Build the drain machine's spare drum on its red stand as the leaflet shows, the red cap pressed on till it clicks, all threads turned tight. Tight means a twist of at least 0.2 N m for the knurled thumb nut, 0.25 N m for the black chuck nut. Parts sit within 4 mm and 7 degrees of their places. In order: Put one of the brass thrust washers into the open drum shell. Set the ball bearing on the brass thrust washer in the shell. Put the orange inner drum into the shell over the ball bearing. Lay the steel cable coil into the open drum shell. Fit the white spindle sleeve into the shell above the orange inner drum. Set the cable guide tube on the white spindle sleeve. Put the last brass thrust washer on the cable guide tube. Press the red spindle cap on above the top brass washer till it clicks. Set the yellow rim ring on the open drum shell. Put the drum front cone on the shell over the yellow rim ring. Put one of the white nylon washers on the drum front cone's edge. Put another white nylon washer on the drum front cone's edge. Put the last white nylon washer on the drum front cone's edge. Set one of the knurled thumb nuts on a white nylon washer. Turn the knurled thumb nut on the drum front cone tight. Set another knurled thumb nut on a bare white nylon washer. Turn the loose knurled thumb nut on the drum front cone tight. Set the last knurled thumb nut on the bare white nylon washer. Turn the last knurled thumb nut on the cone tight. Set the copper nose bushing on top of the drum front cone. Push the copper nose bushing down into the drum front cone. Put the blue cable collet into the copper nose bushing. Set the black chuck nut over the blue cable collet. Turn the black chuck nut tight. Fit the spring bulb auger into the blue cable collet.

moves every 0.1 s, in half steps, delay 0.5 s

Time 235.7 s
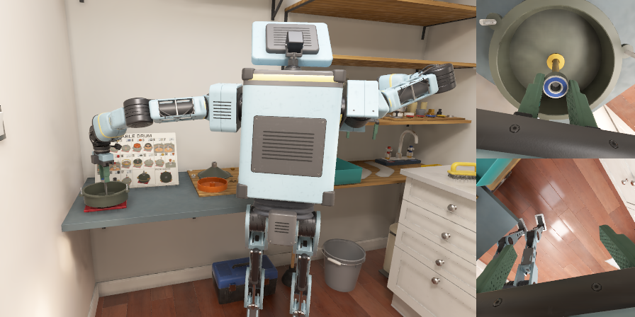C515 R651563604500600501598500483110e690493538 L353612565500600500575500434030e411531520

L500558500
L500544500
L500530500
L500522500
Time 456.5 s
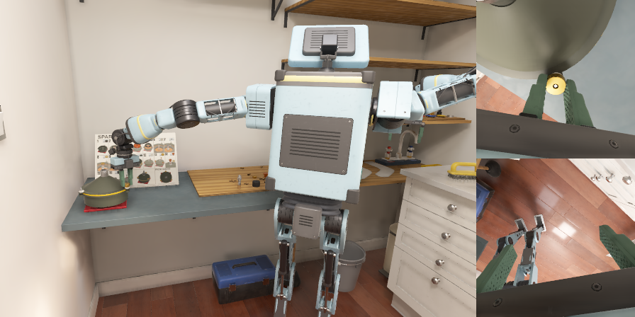C515 R698563592500600501592500462110e721493520 L379615560500600499577500564023e450533544

L501502504500612500500
L501502504500606498500
L501502504501582498500
L501500504501554498500
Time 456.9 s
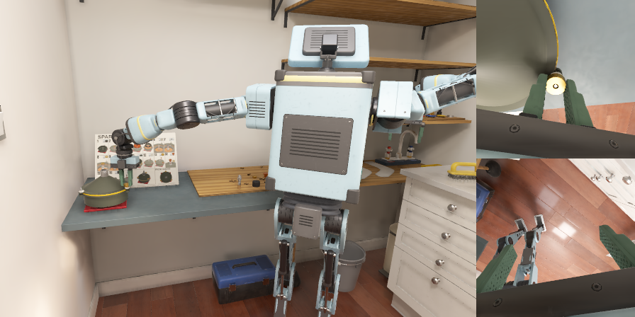C515 R697563592500600501592500462110e721493520 L379615560500600500599500487023e450534543

L501500504500540500500
L501500504500538500500
L501500504500538500500
L501500504500526498510
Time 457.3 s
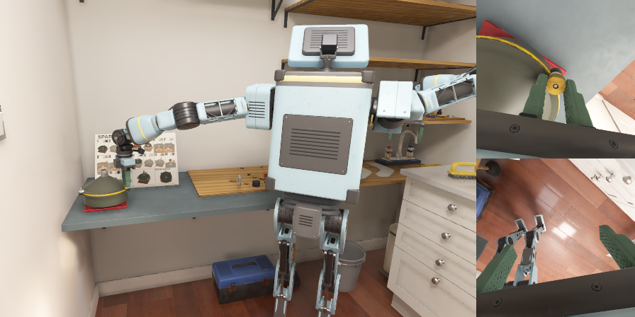C515 R697563592500600501592500462110e721492520 L379615560500600500558500419023e450535543

L501500504500474500500e498494507
L500500502500420500500
L500500498500394500500
L500502500500388500500
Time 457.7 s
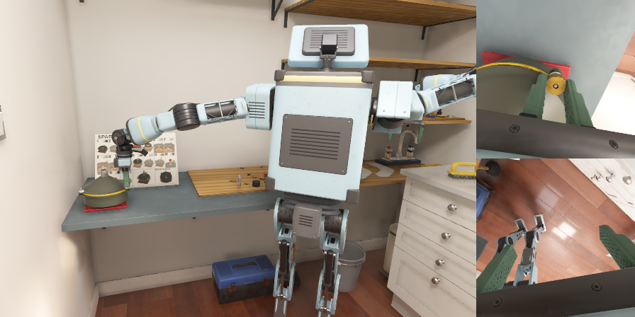C515 R697563592500600501592500462110e721492520 L379615560500600500526500404023e451536542

L500500500500388502500e496490499
L500500500500386502500
L500500498500388500500
L500500500500388500500
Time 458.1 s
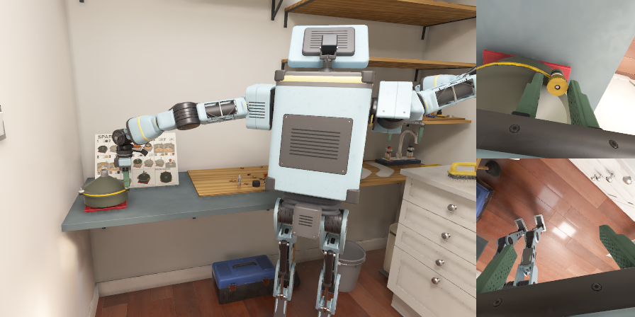C515 R697564592500600500592500462110e721493521 L379615561500600499542500409033e450535543

L500500500500388500500
L500500498498388500500e497488505
L500500500498388500500
L500500500500388500500
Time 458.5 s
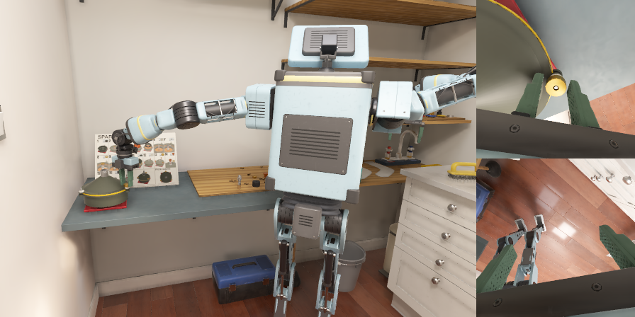C515 R697563592500600501592500462110e721493520 L379615561500600500595500470033e450534543

L500500500500388502500
L500500500500386502500e499488504
L502498500500388500500
L502498500500388500500
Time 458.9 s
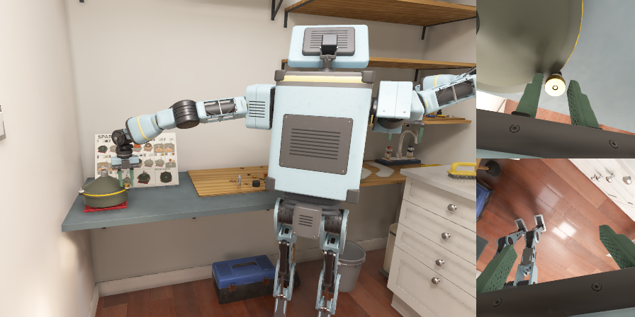C515 R697563592500600501592500462110e721493520 L379615560500600500586500550033e450533544

L500500500500388500500
L500500498500388502500
L500500500499388502500e496486509
L500500500500388500500
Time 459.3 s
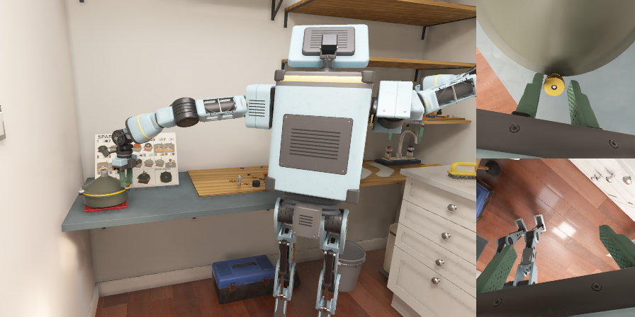C515 R697563592500600501592500462110e721492520 L379615561500600500520500598033e449531545

L500500502500388500500
L500500498500388500500
L500500498500388502500e496486509
L500500498499386502500
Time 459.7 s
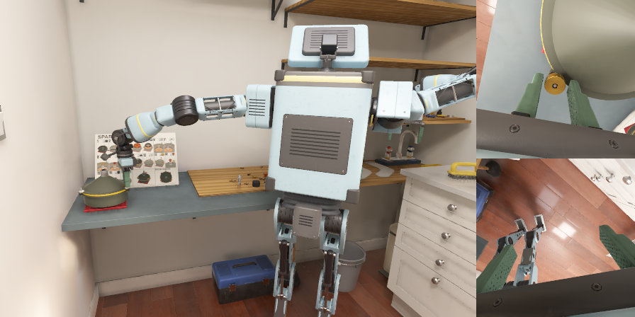C515 R697563592500600501592500462110e721493520 L379615560500600500442500581033e449529546

L500500500498388500500
L500500502500396500500
L500500500500434502500
hold
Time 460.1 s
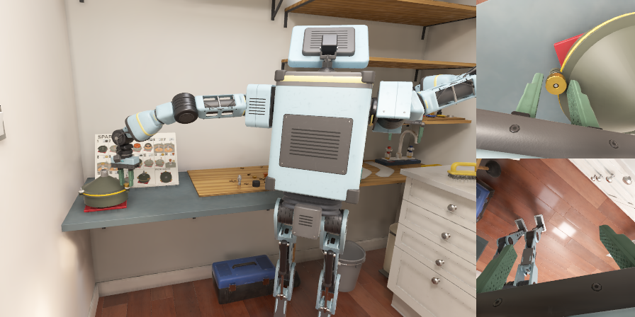C515 R697563592500600501592500462110e721493520 L379615561500600500401500512033e448528548

hold
hold
L500500500500544498479
L500500500500586498500
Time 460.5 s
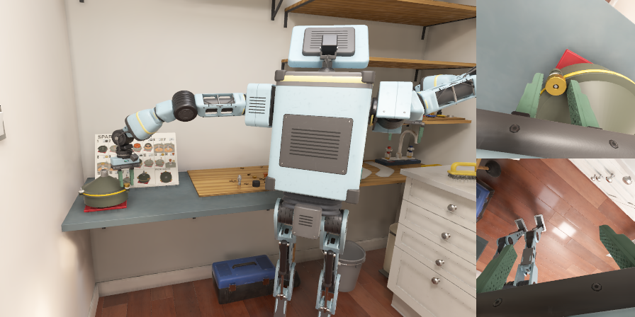C515 R697563592500600501592500462110e721493520 L379615560500600500424500435033e447525550

L500500502502602500500
L500500502502602500500
L500500502500602498500
L500500502500604498500
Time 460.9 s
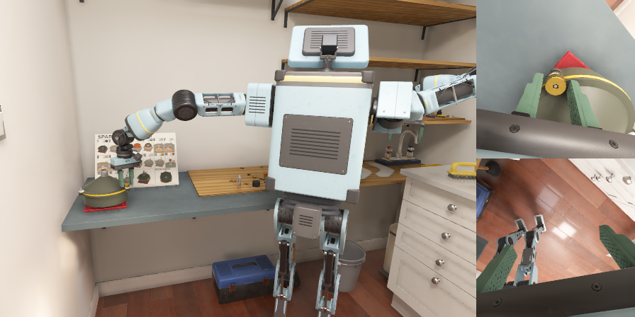C515 R697563592500600501592500462110e721493520 L379615560500600500431500428033e447525550

L500500502501604498500
L500500502501598498500
L500500502500576498500
L500500502500550498500
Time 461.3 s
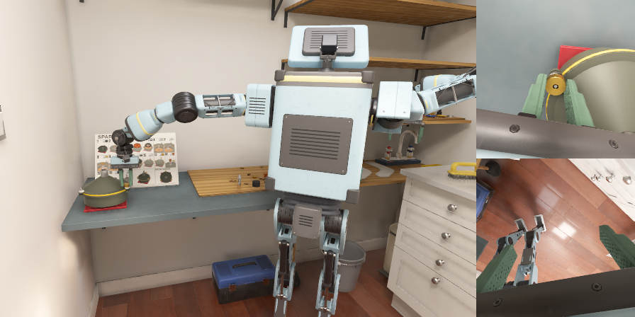C515 R697563592500600501592500462110e721493520 L379615560500600500401500488025e448527548

L500500502500536498500
L500500502500534500500
L500500502500534500500
L500500502500538500500
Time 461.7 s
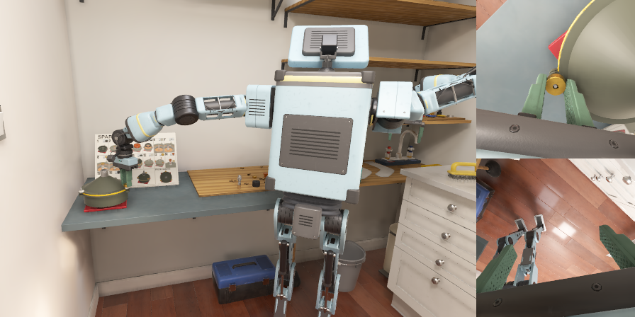C515 R697563592500600501592500462110e721493520 L379615560500600500419500559025e449530546

L500500502500562498500e498500500
L500500502500588498500
L500500502500600498500
L500500502500600498500
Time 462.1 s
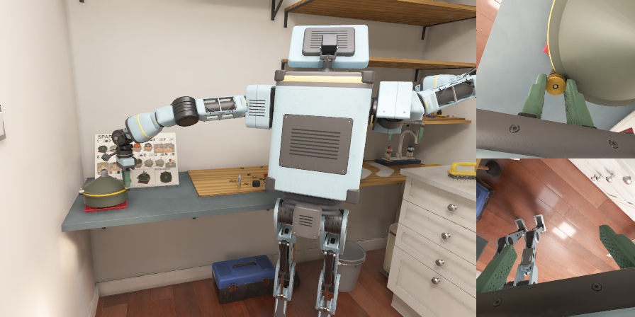C515 R697563592500600501592500462110e721493520 L379615560500600500443500582025e449531545

L500500502500574500500
L500500502500550500500
L500500502500538500500
L500500502502534500500
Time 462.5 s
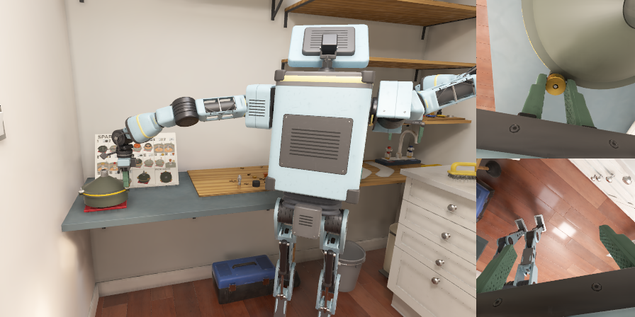C515 R697563592500600501592500462110e721492520 L379615560500600500485500599025e449531545

L500500502502534500500e499498504
L500500502500538498500
L500500502500562498500
L500500502502588500500
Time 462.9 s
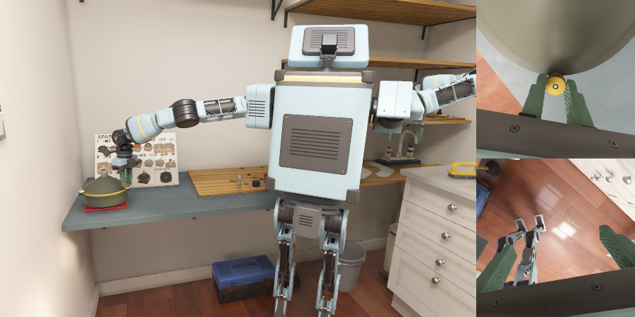C515 R697563592500600501592500462110e721492521 L379615560500600500540501592025e450533544

L500500502502600500500
L500500502500604498500e499500502
L500500502500604498500
L500500502501604498500
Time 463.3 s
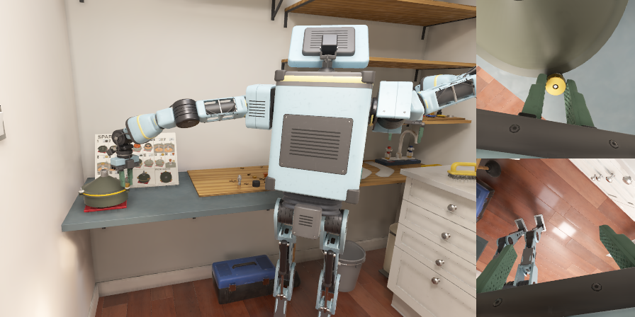C515 R697564592500600500592500462110e721493521 L379615560500600500563500578025e450533545

L500500502501604498500
L500500502500596498500e499502502
L499500502500568500500
L499500502500538500500
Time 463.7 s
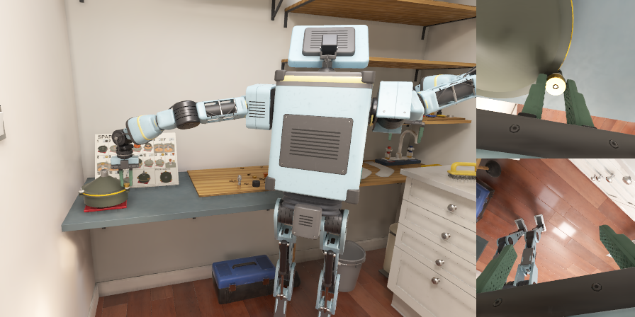C515 R697563592500600501592500462110e721493520 L379615560500600500598500518025e450534544

L499500502500522500500
L499500502500518500500
L499500502500516500500
L499500502500520500500
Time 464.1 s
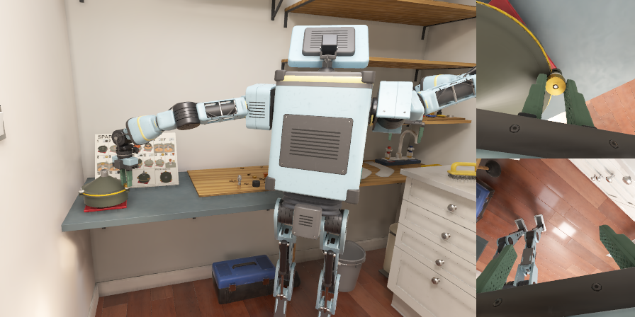C515 R697563592500600501592500462110e721493520 L379615560500600500585500447025e450535543

L499500502500532498500
L499500502500546498500
L499500502500554500500
L499500502500554500500
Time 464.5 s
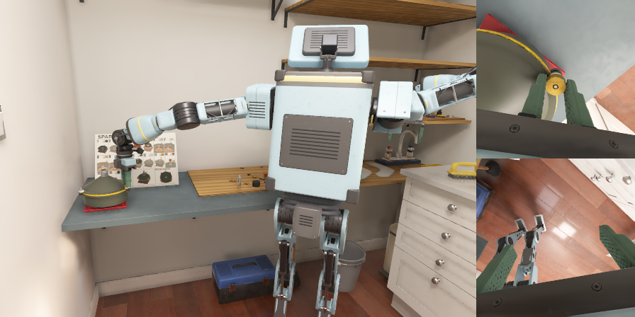C515 R697563592500600501592500462110e721493520 L379615560500600500571500429025e450535543

L499500502500554500500
L499500502500544500510
L499500502500494500508
L499500502500444500500e497492505
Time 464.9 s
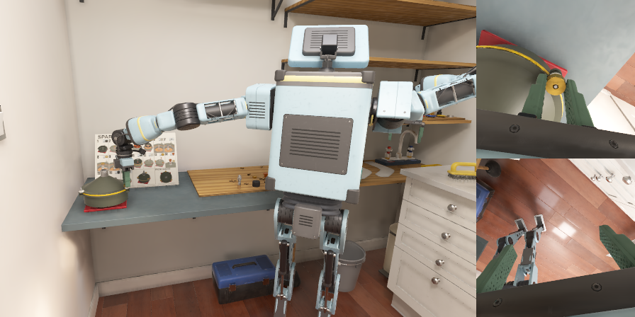C515 R697563592500600501592500462110e721493520 L380615560500600500552500414025e450535543

L500500500500438500500
L501500498500456500500
L501500498500466500500
L500500498500470500500
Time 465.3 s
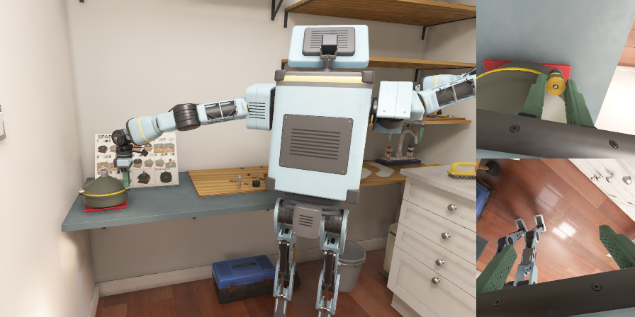C515 R697563592500600501592500462110e721493520 L380615560500600500517500401027e451536543

L500500500500470500500
L500500500500466500500
L500500500499446502500
L500500500499422502500
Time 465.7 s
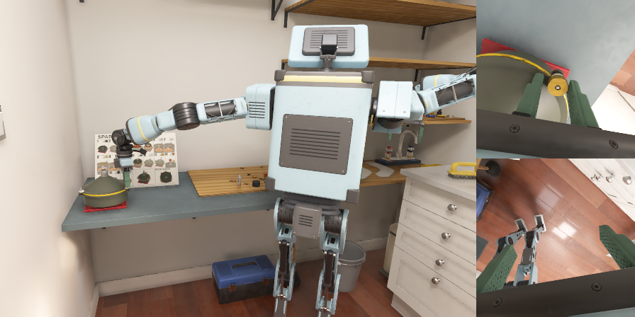C515 R697563592500600501592500462110e721493520 L379615561500600500550500414033e450535544

L500500500500412500500
L500500500500410500500e497492505
L500500500500410500500
L500500498500420500479
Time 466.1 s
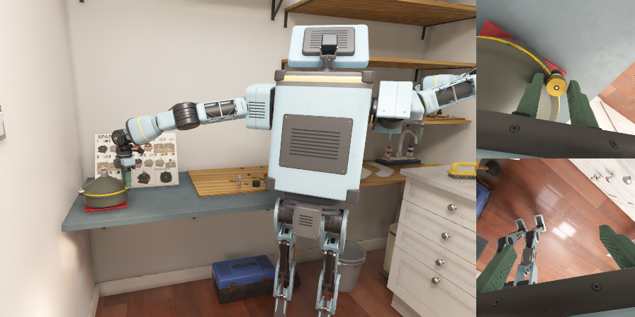C515 R697563592500600501592500462110e721493520 L379615561500600500569500428033e450535544

L500500500500472500500
L500500502500528500500
L500500502500554500500
L500500500500558500500
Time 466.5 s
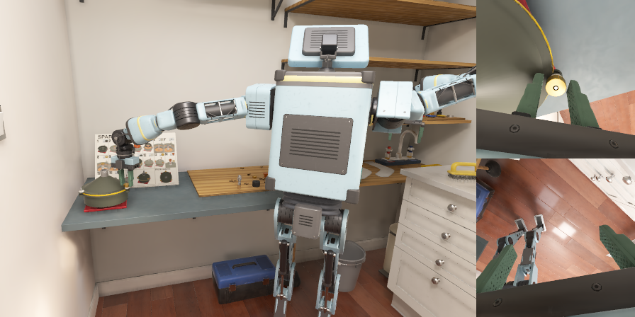C515 R697563592500600501592500462110e721493520 L379615561500600500598500481033e450534544

L500500500500546500500
L500500500500530500500
L500500502500522500500
L500500500500494500500
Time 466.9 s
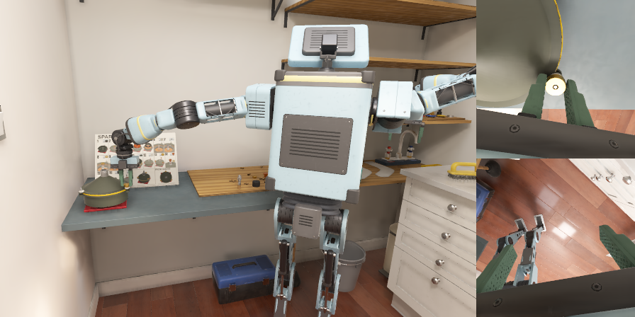C515 R697563592500600501592500462110e721492520 L379615560500600500600500504025e450534544

hold
hold
hold
hold
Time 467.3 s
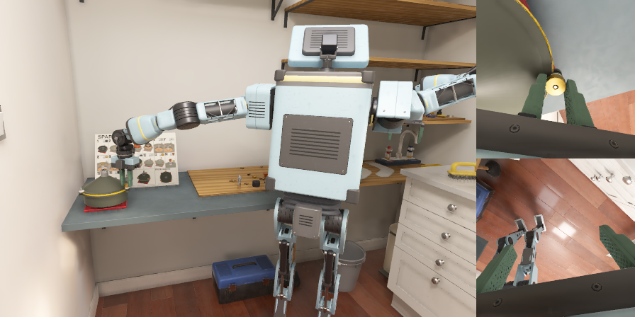C515 R697563592500600501592500462110e721492520 L380615560500600500596500472025e450535543

L500500500500532500500
L500502502500566500500
L499502502500580498500
L499502502500576498500
L499502502500550500500
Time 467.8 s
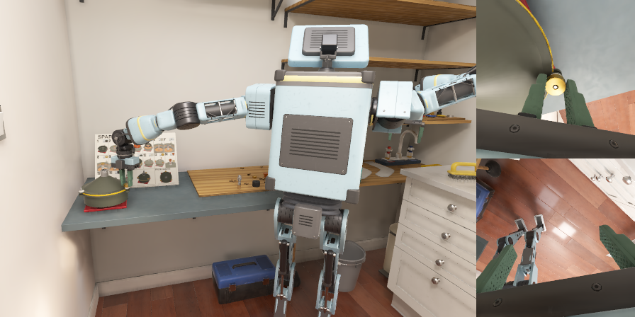C515 R697563592500600501592500462110e721492520 L379615560500600500597500474025e450535543

hold
hold
hold
L498502500500518500500
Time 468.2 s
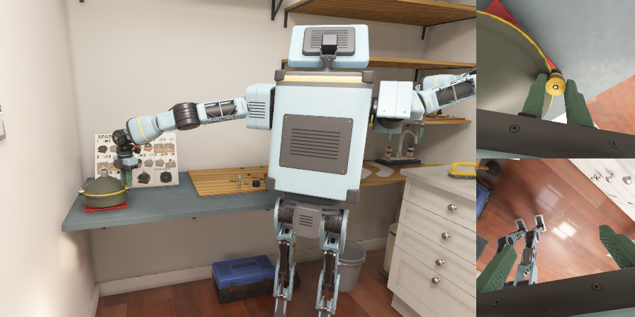C515 R698563592500600501592500462110e721492520 L380615560500600499580500440025e450536543

L498502500500534500500
L499502502500526500500
L499500502502510500500
hold
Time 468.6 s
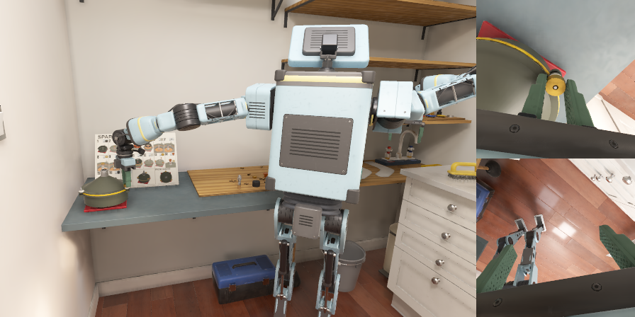C515 R698563592500600501592500462110e721492520 L380615560500600499565499424025e451536543

L499500502500500500500
L499500502500502500500
L499500502500518500500
L500500502500530500500
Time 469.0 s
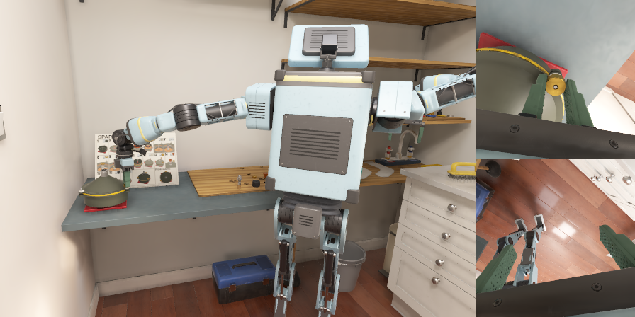C515 R697563592500600501592500462110e721492520 L380615560500600499552499415024e451536543

L500500502500524500500
L500500502500512500500
hold
hold
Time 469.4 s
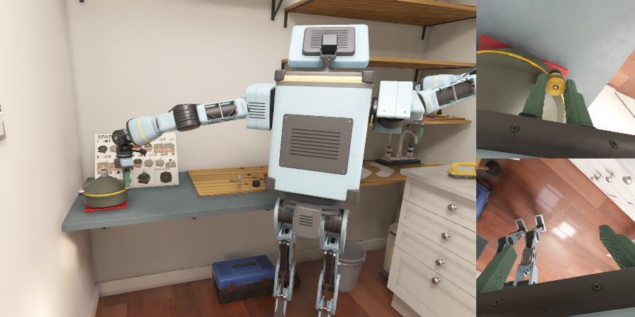C515 R697563592500600501592500462110e721492520 L380615560500600500550500413024e451536543

L499500502500502500510
hold
hold
hold
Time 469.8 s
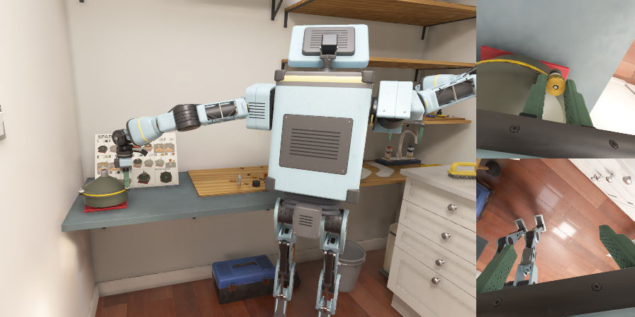C515 R697563592500600501592500462110e721492520 L380615560500600499537499407023e451536542

L501492498e500486498
L504474499
L516458508500498500507
L536448522502494500500
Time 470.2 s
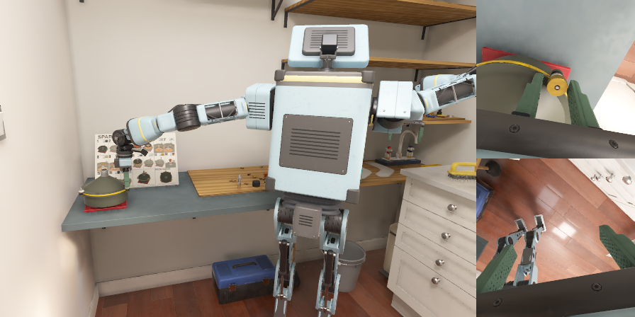C515 R697563592500600501592500462110e721492520 L379615561500600499537500407033e451537543

L560452535502490500500
L578466549500486500500e521434460
L590480557500482500500e513414485
L595492559500480498500e507408504
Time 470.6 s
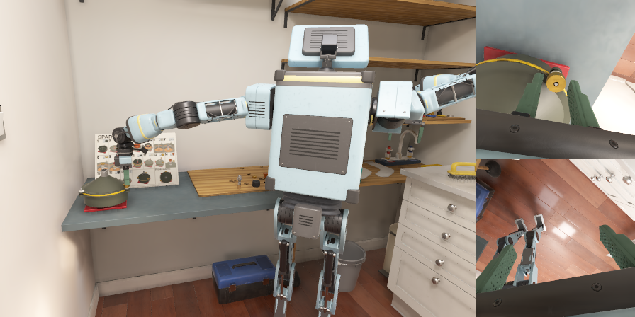C515 R697563592500600501592500462110e721493520 L380611561500600499536499407033e451534542

L596500557501480498500e503412522
L596506557501478498500e501412545
L594508557500478498500e498410570
L594508558500478500500e496424577
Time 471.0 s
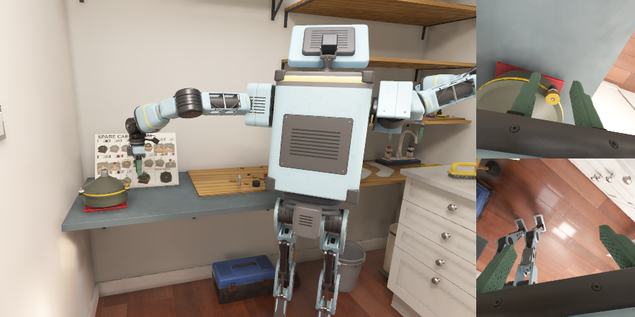C515 R697563592500600501592500462110e721493520 L394603569499600500544500410040e455522533

L595508559502478500500e498442570
L592508558502476500500e498458566
L590508558500476500500
L593508560500476498500
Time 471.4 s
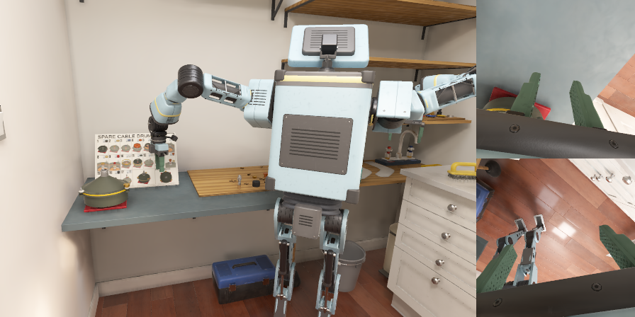C515 R697563592500600500592500462110e721492521 L414603582499600499557500418040e456502537

L594508558500476498500
L596508557500474500500
L596508555500474500500e497500564
L595510553500474500500
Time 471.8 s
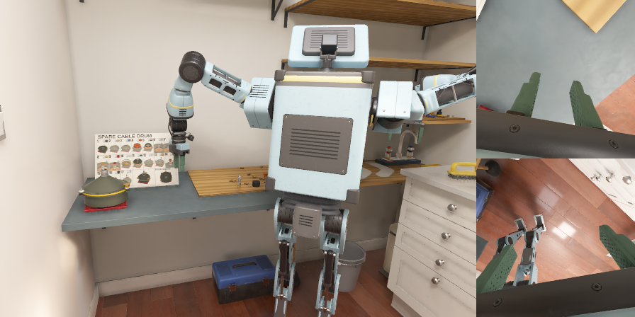C515 R697563592500600501592500462110e721493521 L434604595499600500570500429040e455488553

L595508551500474500500
L597508551500474500500
L597508551502474500500
L599510550502474500500
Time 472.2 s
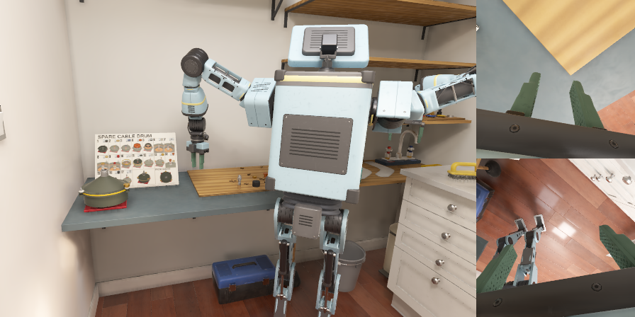C515 R697563592500600501592500462110e721492521 L455606607499600499581500442040e455482571

L598510548500474500500
L599508544500476500500
L603508541500476500500
L602508537500476500500
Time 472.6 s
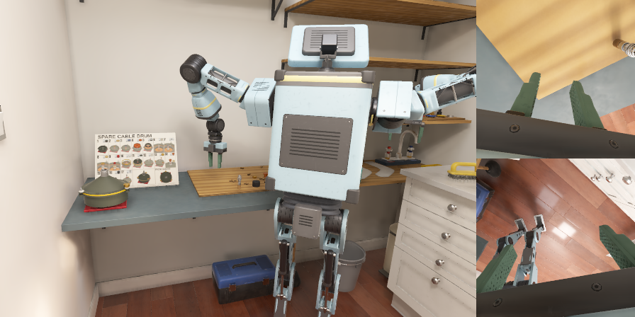C515 R697563592500600501592500462110e721492520 L476608619499600499591500458040e453488581

L604508537500476500500
L605510532500476500500
L606510528500476500500
L607508524500478500500
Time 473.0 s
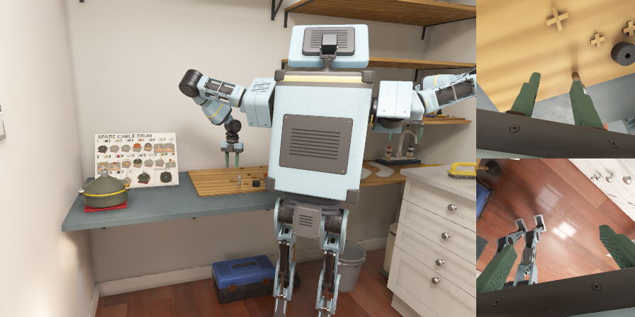C515 R697563592500600501592500462110e721492521 L497610629499600500597501475040e449504592

L608508519500480500500e568596576
L611508516500480500500e579588573
L610510514500480500500e588582567
L610514511500480500500e594576558
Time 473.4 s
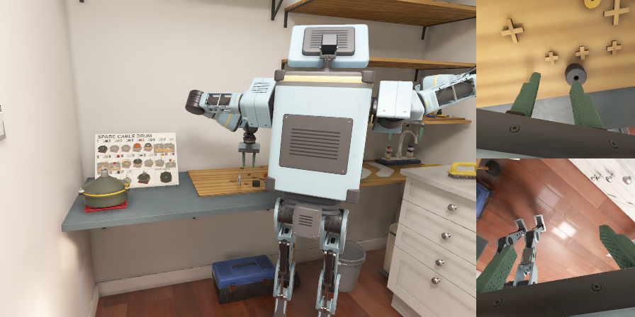C515 R697563592500600501592500462110e721492520 L520612636500600500600500493040e452526609

L608520511502482500500e599568550
L606524512502484500500
L593534510500486500500
L576542508500490500500
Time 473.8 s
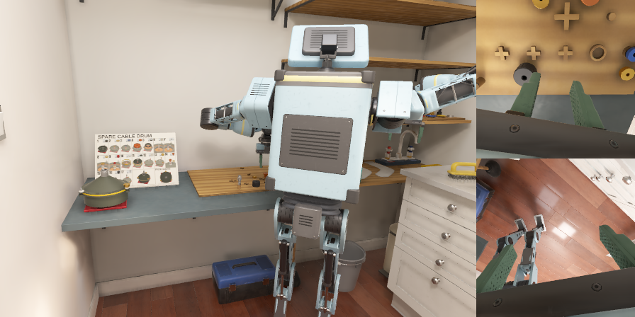C515 R697563592500600501592500462110e721492520 L544613640500600499600500509040e466547625

L550544504502494500500
L523538501
L506526501
hold
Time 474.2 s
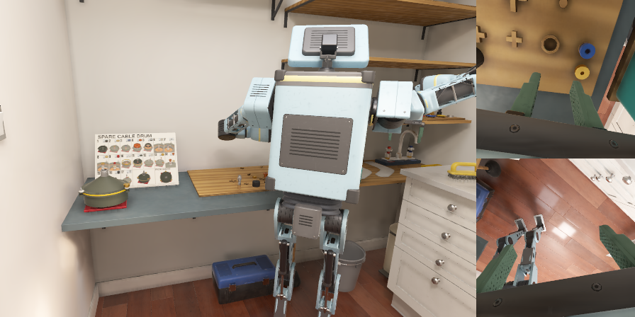C515 R697563592500600501592500462110e721492521 L567618642500600499597500523040e487562636

hold
L500500500
hold
L500506502
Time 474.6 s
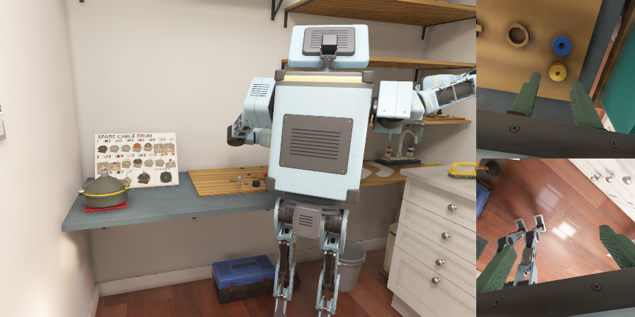C515 R697563592500600501592500462110e721492520 L576627643499600500596501527040e499570637

L502514501
L502522501
L502528501
L500526502
L500520500
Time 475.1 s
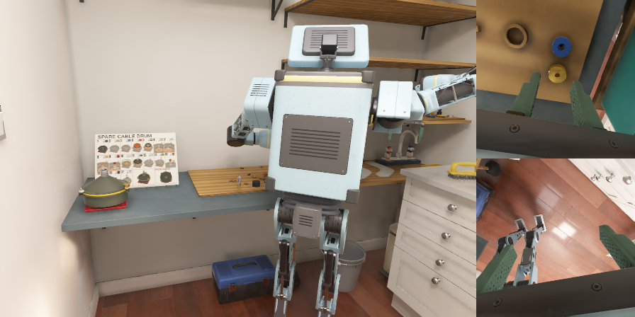C515 R697563592500600501592500462110e721492520 L576627643500600500596500526040e499570637

L500512500
L500504500
hold
L500500500500500500472
